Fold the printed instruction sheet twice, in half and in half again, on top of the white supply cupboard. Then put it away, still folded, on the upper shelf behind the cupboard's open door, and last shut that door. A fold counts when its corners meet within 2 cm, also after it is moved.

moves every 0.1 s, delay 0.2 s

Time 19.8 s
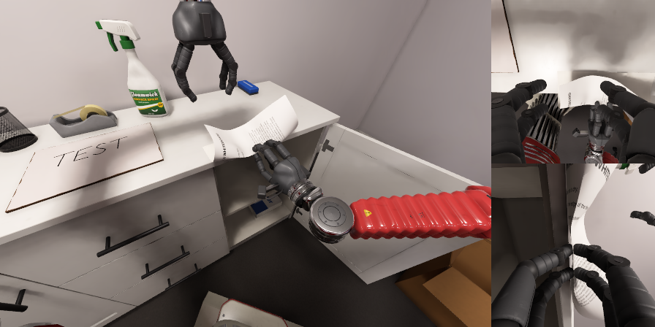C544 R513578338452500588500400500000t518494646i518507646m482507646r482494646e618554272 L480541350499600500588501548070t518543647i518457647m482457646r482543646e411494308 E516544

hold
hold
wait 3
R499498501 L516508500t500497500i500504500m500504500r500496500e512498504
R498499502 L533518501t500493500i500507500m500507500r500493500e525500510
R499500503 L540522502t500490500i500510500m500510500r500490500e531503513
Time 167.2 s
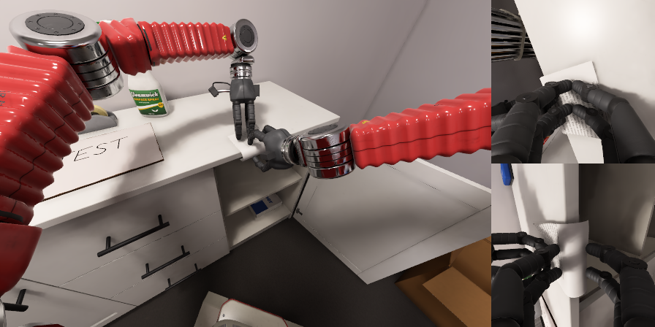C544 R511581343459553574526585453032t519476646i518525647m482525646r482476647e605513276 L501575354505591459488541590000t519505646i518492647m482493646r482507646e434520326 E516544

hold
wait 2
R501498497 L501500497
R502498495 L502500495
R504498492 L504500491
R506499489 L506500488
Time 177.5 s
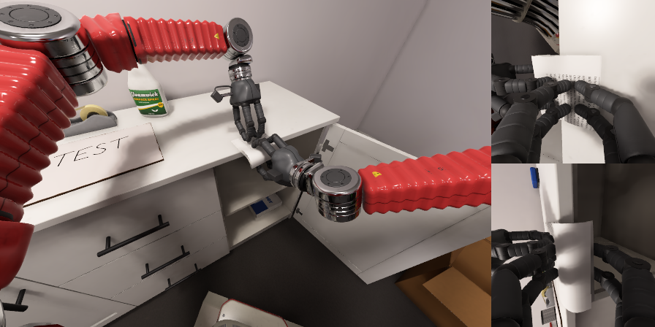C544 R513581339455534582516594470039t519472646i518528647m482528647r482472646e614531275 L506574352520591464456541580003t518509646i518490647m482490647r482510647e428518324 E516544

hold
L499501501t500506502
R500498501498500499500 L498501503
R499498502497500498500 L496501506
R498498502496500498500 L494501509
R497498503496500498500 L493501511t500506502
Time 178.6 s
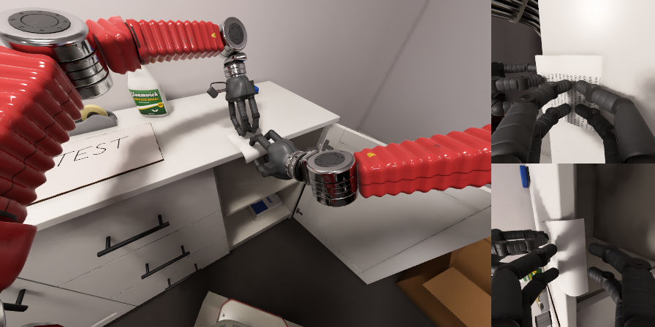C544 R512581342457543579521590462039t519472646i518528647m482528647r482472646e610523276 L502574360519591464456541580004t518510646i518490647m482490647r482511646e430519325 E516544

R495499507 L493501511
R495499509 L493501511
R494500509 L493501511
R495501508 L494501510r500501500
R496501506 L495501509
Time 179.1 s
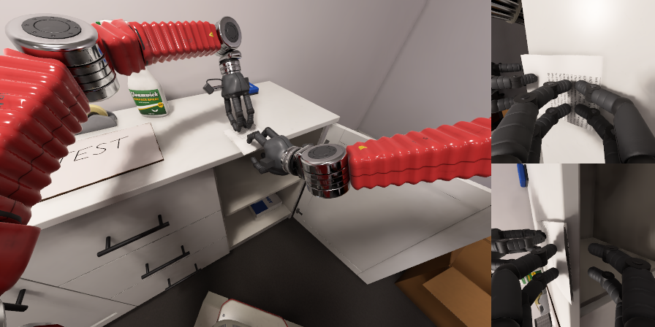C544 R510581345457544579521590462039t519472646i518528647m482528647r482471646e608523278 L498574365519591464456541580004t518510647i518490647m482490647r482510647e432521326 E516544

R498501504r500501500 L497501505501500500500
L498501502
hold
Rt499501500
hold
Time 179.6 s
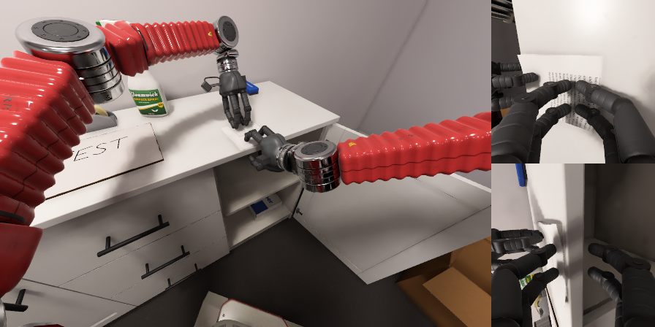C544 R508582348457544579521590462040t519471647i518528647m482528647r482472646e606524279 L496574369520591464456541580004t518510647i518490647m482490647r482510647e434521326 E516544

hold
R500497498499500499500t500502500
R501494497498500499500 Lr500500501
R502492495495500497500 Lr500500501
R504492493493500496500 Lr500499500
R503490492492500495500 L499499500r500500499
R503489493492500496500t501500500 L500498500
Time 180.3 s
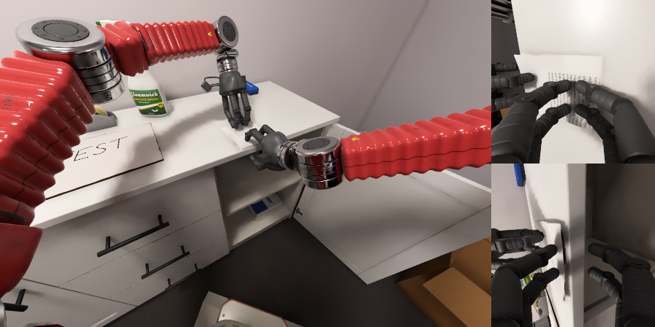C544 R509580347458549577524587457039t518473647i518528647m482528647r482472646e604516278 L496574369519591464456541580004t518510647i518490647m482490647r482510647e434521326 E516544

R502488496493500496500t500499500 L500495499
R501489497494500497500t500499500 L500493499
R500492498496500498500 L499490499t500503501
L500487499t500500499
L500487500t500495498
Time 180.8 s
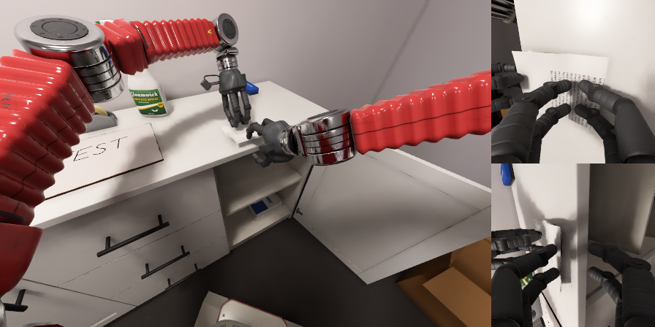C544 R511576344462561570529579447039t518472647i518528647m482528647r482472646e600501273 L496572369519591464456541580010t518516649i518490647m482490647r482510646e434520326 E516544

L500490500t500495498
L500494499t500496499
Lt500498499
hold
hold
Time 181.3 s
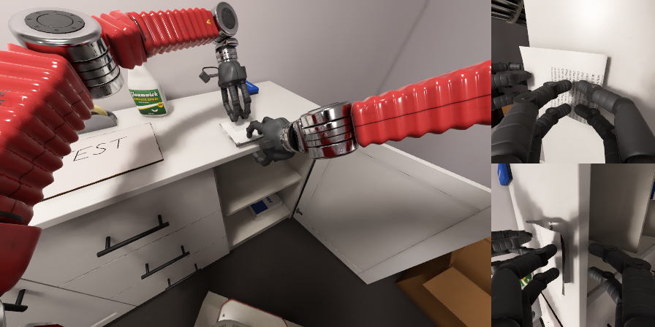C544 R511576344462562569530579446039t518472647i518528647m482528647r482472646e599501273 L496568369519591464456541580005t518511647i518490647m482490647r482510646e435519325 E516544

L502496494
L506494488
L509494482
L512496477
L512498476e493492497
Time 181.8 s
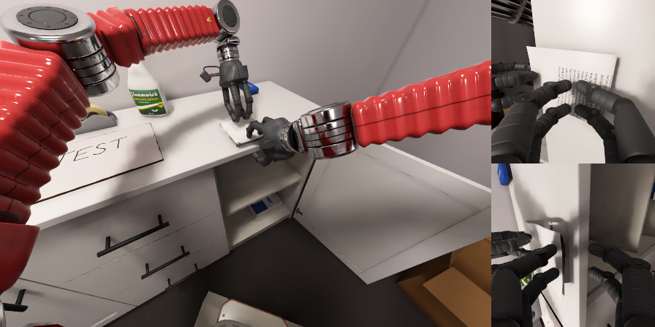C544 R511576344462562569530579446039t518472647i518528647m482528647r482472646e599501273 L499566365519591464456540580004t518510646i518490647m482490647r482510646e433517325 E516544

R500499499501500500500 L511501478
R501500498503500501500 L508505484
R501502498505500503500 L505509490
R502503498507500504500 L503512495
R502504496508500504500 L501513497
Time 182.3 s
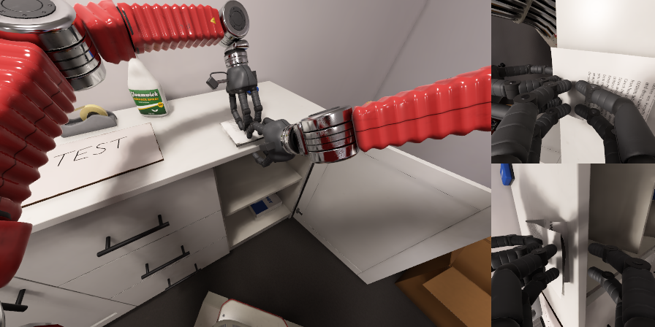C544 R511576343461558571528581449039t518472647i518528647m482528647r482472646e602505274 L504569355519591465456540580004t518510646i518490647m482490647r482510646e429515324 E516544

R501503496507500504500 L500511499
R500502497506500503500 L499509499
R500500498504500502500 L499505499
R500499499
L500500499
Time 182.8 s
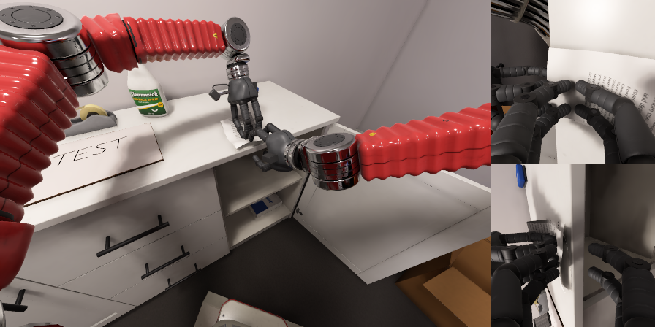C544 R511578342458547578523588459039t518472647i518528647m482528647r482472646e608516275 L504574355519591464456541580003t518509646i518490647m482490647r482510646e428518324 E516544

Lt500502502r500501501
hold
L500499499
L500497499r500501501
L500496499t500503501
L500495499t500503501
R500498497501500500500 L500494499
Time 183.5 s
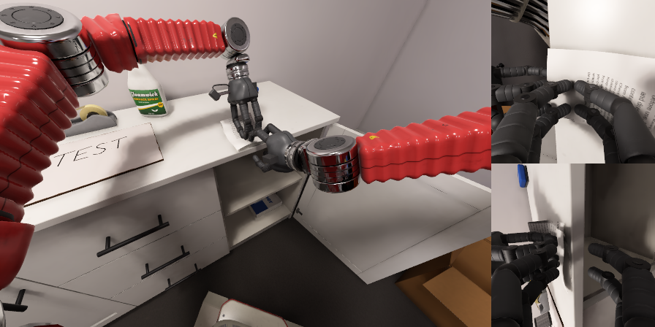C544 R512578342458547578523588459039t518472647i518528647m482528647r482472646e608517275 L504574355519591464456541580003t518509647i518490647m482490647r482510647e429518324 E516544

R501498496502500501500 L500492499
R503498495 L500489499t500500499
R504497494502500501500 L500487500t500499499
R503497493502500501500 L499486500
R502497493502500501500 L499487501t500499500
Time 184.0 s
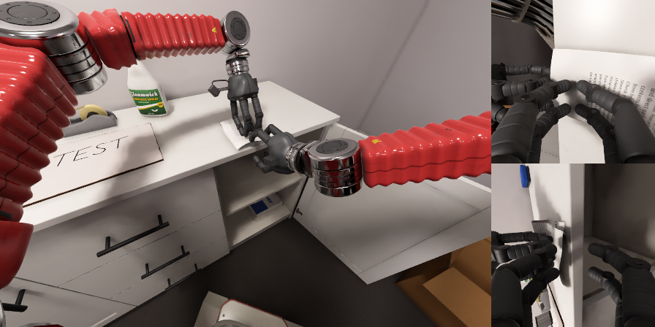C544 R512577341457545578522589461039t518472647i518528647m482528647r482472646e611518274 L504570355519591464456541580005t518511647i518490647m482490647r482510647e429516324 E516544

R502497495 L499489501
L499490500
R500498499
hold
hold
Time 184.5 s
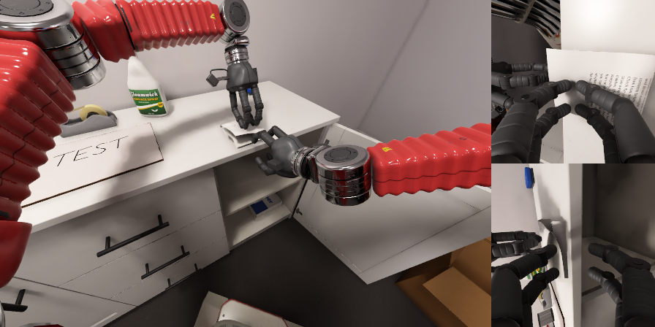C544 R514577339457542579521591463039t518472647i518528647m482528647r482472646e612520273 L504565355519591464456541580004t518510647i518490647m482490647r482510647e430514323 E516544

L500498499
hold
R500497499499500500500t500502500i500498500m500498500r500501500 L499499500
R500490499495500498500t500505500i500495500m500495500r500505500 L496501507
R501482498491500495500t500505500m500492500r500508500 L492503513
R500478498489500494500t500505500i500495500m500495500r500504500 L490505515
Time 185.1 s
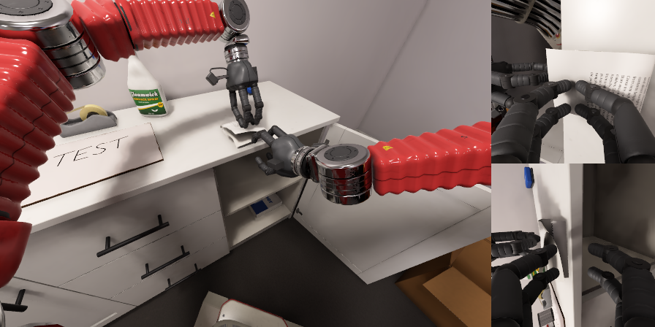C544 R514575339457545578522589460036t518474647i518526647m482527647r482473646e611516272 L503565357519591464456541580004t518510647i518490647m482490647r482510647e430515323 E516544

R500477498488500493500t500505500i500495500m500495500r500505500e476444483 L490506516
R500477498488500493500t500505500i500495500m500496500r500504500e470442479 L492507514
R500478498490500494500t500503499i500496499m500495499r500505499e469449478 L493508511
R500485499494500497500t500501500i500499500m500499500r500501500 L495510508
Ri500499500m500499500r500501500 L497510505
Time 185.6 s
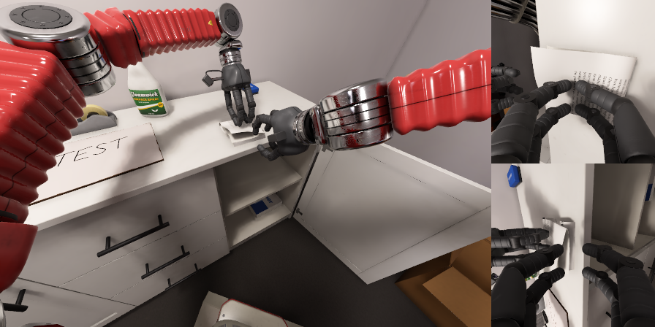C544 R514565338464565567532576443021t518482647i518519646m482519646r482481646e599487263 L499570365519591464456541580004t518510647i518490647m482490647r482510647e432518325 E516544

L499510502
L500508500
hold
L500501499
Lr500501500
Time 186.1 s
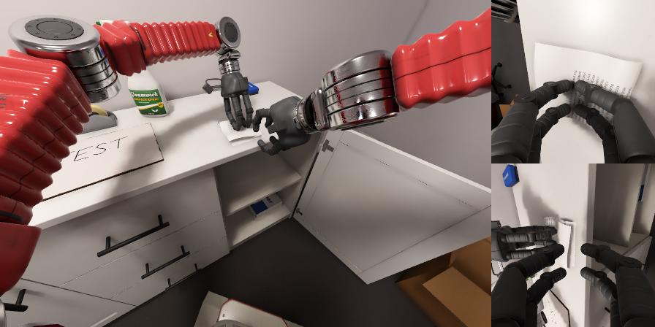C544 R514564338464566565532575442020t518481647i518518646m482518646r482482646e597485262 L498574367520591464456541580003t518509646i518490647m482490647r482509647e432521326 E516544

L499500499
Rt500502500i500499500m500499500r500501500 L500500497t500502501
R500499498t500505500i500496500m500496500r500504500 L504500492500499500500t500503501
R500501498502500501500t500505500m500496500 L508500487500498500500r500502501
R501502498503500502500t500505500i500496500m500495500r500504500 L510500484500498500500
R501502498503500502500t500504500i500496500m500495500r500504500 L510500483499498500500t500503501r500502500
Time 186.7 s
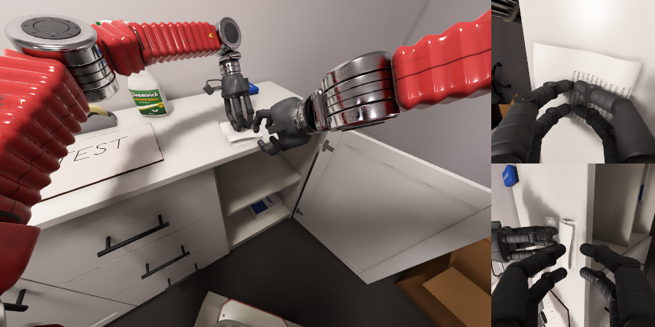C544 R514564338464565566532576443013t518486647i518515646m482515646r482485646e598486262 L500575364520591465455540580003t518509646i518490647m482490647r482509646e431520326 E516544

R500501498503500501500t500503500i500496500r500504500 L510500482499497500500
R500501499503500501500t500504498i500495498m500495498r500505498 L510500483500497500500r500503501
R500502498503500502500t500501500i500499500m500499500r500500501 L510500483500498500500t500503502
R501502498503500502500t500502500i500498500m500498500r500501500 L510500483500498500500
R501501498503500502500t500505499i500493498m500493498r500507498 L510500483500498500500e498495498
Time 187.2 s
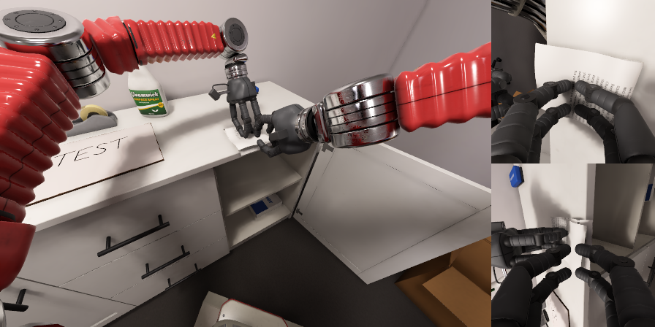C544 R514566337462561570529580447002t518491646i518510645m482509646r482490646e603492264 L505574356521592466451540578004t518510646i518490647m482490647r482510646e428518325 E516544

R500500498503500501500t500499500i500500501m500501500r500501500 L509501484499498499500t500503501e499496499
Rm500502501 L506501489
L502501496500499500500
R500499500
Rm500501500 Lt501503501r500501501
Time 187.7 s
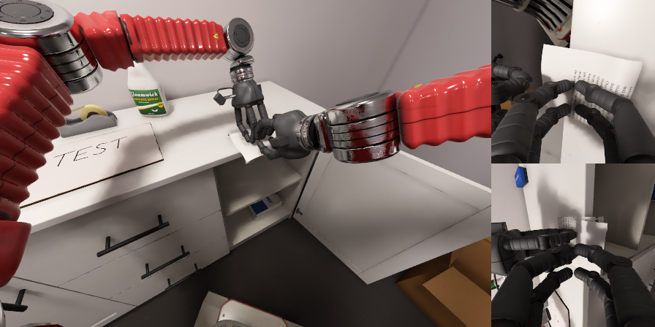C544 R515566337461557572528582450002t518490646i518509647m482509646r482491646e605496265 L509574350523591466450541576004t518510647i518490647m482490647r482511647e427516324 E516544

hold
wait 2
R499510500 L500501498t500503501r500501500
R499520501
R499523502 L500501498
R499520502
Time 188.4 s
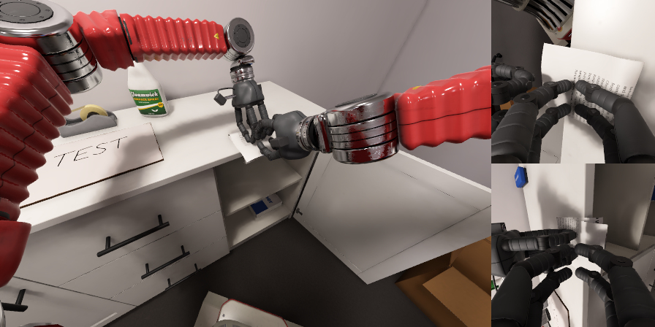C544 R515570337461557572528582450004t518490646i518510647m482510646r482491646e606500268 L509574350523591466449540576004t519510646i518490647m482490647r482510647e427516324 E516544

R498518501
R499516501 Lt500503502
R499513501
R499511501
R498510503 L500501499
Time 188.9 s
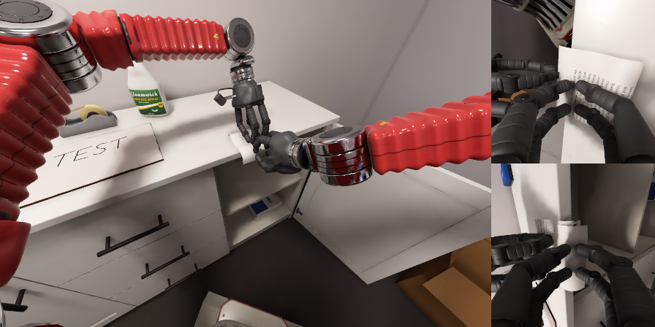C544 R514580338461557572528582450004t518490646i518510647m482510646r482488647e606509273 L509574349523591466449541576003t519509646i518490647m482490647r482510647e427516324 E516544

R497507504
R498504503r500503499 Lt500505502
hold
hold
Rr500500501
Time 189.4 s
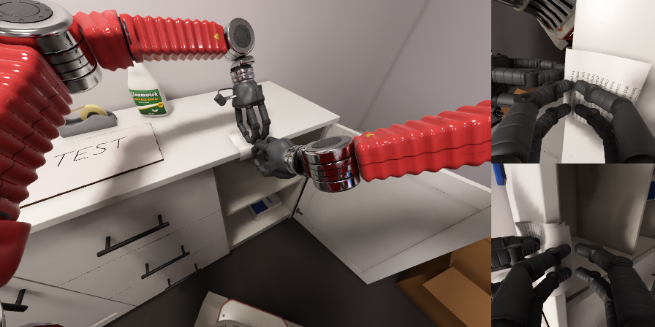C544 R513585340460557572528582450004t518490646i518510647m482510646r482491646e605512275 L509574349523591466449541576003t519509647i518490647m482490647r482510646e427516324 E516544

Lr500501501
Rr500499501 Lt500506502
R499499501
Lt500506501
R499499501
R499499501r500498501
Lr500501500
Rt500500501
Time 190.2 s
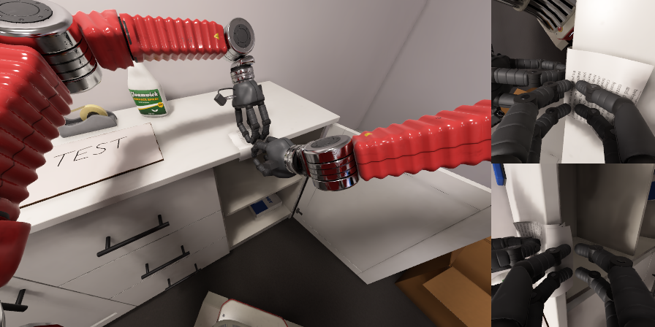C544 R513584340460557572528582450003t518490646i518510647m482510646r482491647e605512276 L509574349523591466449541576005t518511646i518490647m482490647r482510647e427516324 E516544

Rr500498500
Lt500504502
Rr500497500
Rt501499500
Rr500497501
hold
hold
Lt500504503r500500499
Rt500499500
hold
Rt499499500 Lt500504502r500501501
Rr500497502
Lt500504501
Rt500499501
hold
L500501499
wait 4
Rt500499500r500497500
Lr500501501
Lt500505501
Rr500497501
Lr500501500
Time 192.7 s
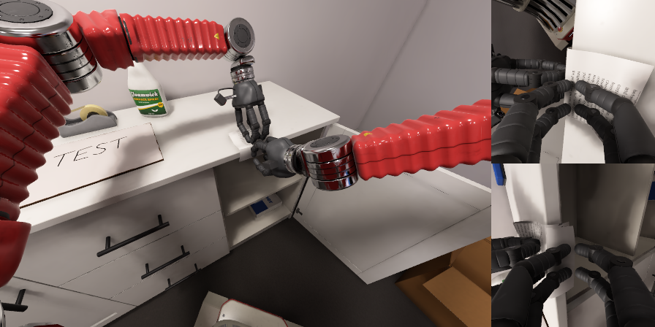C544 R513585340461557572528582450004t518490647i518510647m482510646r482490647e605512276 L509574349522591466449541576004t518510647i518490647m482490647r482510647e427516324 E516544

hold
Lt500504502
hold
hold
hold
Lt500504502
hold
hold
Rr500498502
hold
hold
Lr500500499
hold
Rr500498500
Lt500504501
Rt501500500 Lr500501501
hold
Lr500501501
Lt501503502
hold
Rt499500500
hold
hold
Rr500497501
Rt500499501 Lt500503501
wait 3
Rr500497500
Rt500499500
hold
hold
Rr500498501 Lt499504502
hold
hold
Lt500504501
Rr500498502
hold
hold
Rr500499501
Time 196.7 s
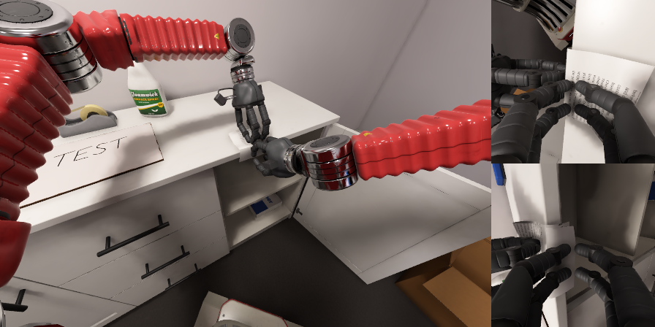C544 R513585340461557572528582450004t518490647i518510647m482510646r482490647e605512276 L509574349522591466449541576004t518510646i518490647m482490647r482510647e427516324 E516544

hold
hold
Rr500499500 Lt500503502
hold
Rt500499500
hold
hold
hold
Lt501504501
hold
hold
Rr500499500
hold
hold
Rt501500500 Lt500503501
hold
hold
Rt499500500
Rt499500500 Lt500503502
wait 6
Rt500500501
R500499499
R502497495
R505494490
R506491487r500499500 Lt499504501
R507490487t500500499r500501500
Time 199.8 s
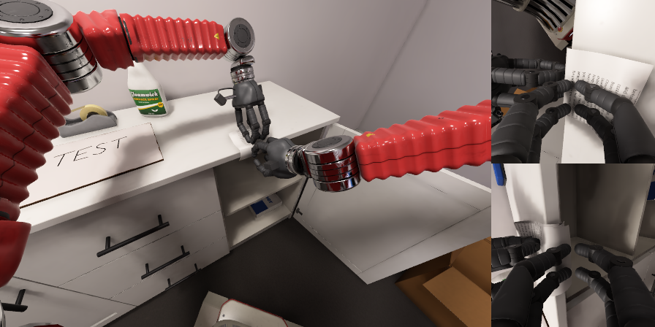C544 R514584339461557572528582450003t518490647i518510647m482510646r482490647e605512275 L509574349523591466449541576003t519509647i518490647m482490647r482510647e427516324 E516544

R506486489r500501500
R504481491 Lt500504501
R504478492
R503480493
R502487496
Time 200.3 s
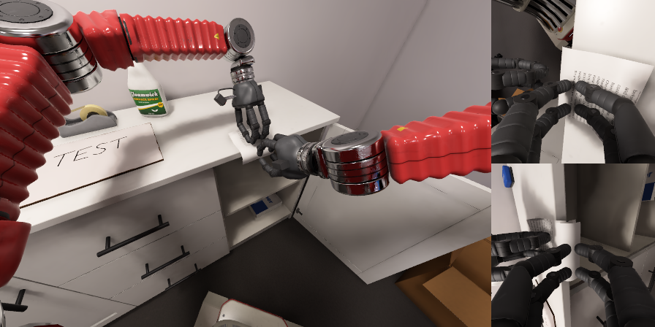C544 R517576333461557572528582450003t518490646i518510647m482510646r482490647e610504268 L509574349522591466449541576004t518510646i518490647m482490647r482510647e427516324 E516544

hold
R500499499
hold
L499500500t501503502
L497500505499500499500
L494500510
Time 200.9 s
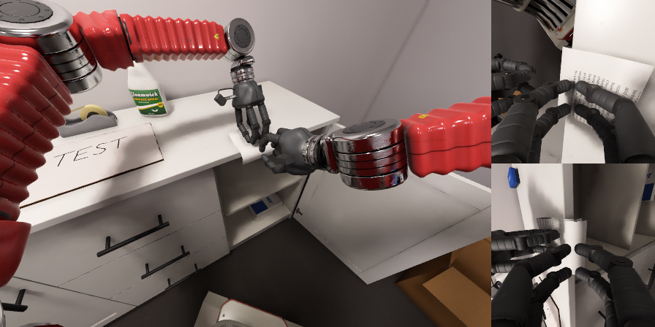C544 R517573332461557572528582450003t518490646i518510647m482510646r482490647e610502266 L509574349523591466449541576004t518510646i518490647m482490647r482510647e427516324 E516544

L492501513498500499500
L492500513
L493500512499500499500t500504502r500502501
L493500512499500499500
L492500513498500499500
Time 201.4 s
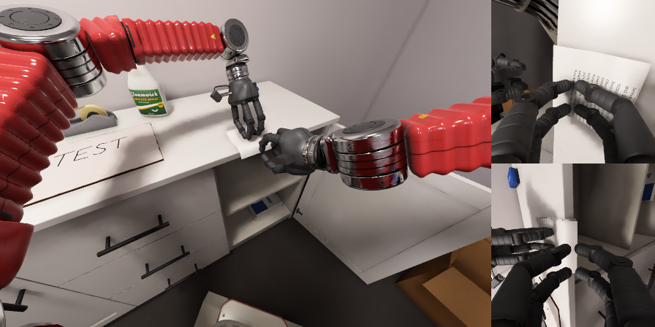C544 R517573332461557572528582450003t518490646i518510647m482510646r482490647e610502266 L505574356524590464450544575003t519509646i518490647m482490647r482510647e428519324 E516544

L493500512
L493501512499500499500
L493501512499500499500t499505501
L495500508
L498500502
